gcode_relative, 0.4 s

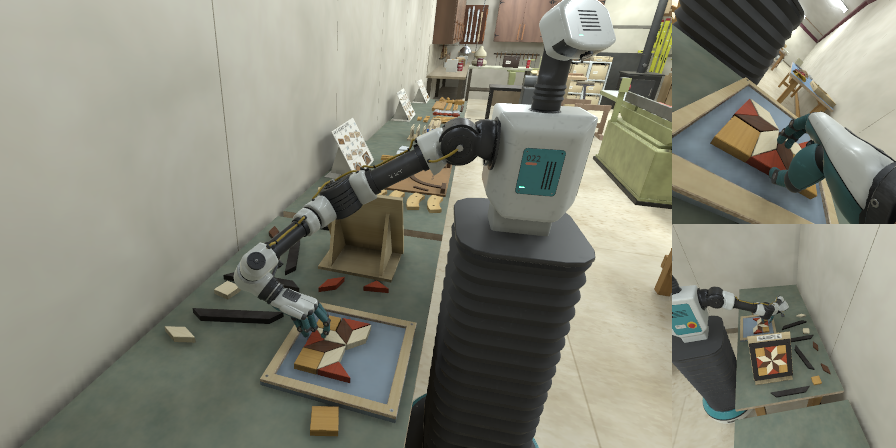R 251 -488 52, 3 35 -94, 7 93 35, 38, tips 15 20 125, 24 73 126, 6 74 126, -10 40 66, -21 39 59. Base. Camera 1023 -255 745, -88 -21 -43, -23 97 1

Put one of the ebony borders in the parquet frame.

G91 G1 X42.0 Y14.4 Z44.0 A-2.2 B2.2 C-1.1 S37.9
